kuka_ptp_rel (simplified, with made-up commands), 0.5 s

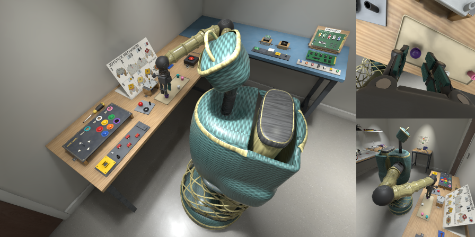R joints 138 71 41 134 99 79 -121, 516 -336 76, 0 1 -100, -7 -100 -1, 43. Torso joints 521. Base. Camera 28 513 980, 27 -55 -79, -93 -37 -5

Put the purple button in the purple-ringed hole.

PTP_REL {A1 -2.55, A2 0.08, A3 -1.83, A4 0.19, A5 -3.47, A6 -2.74, A7 0.42}
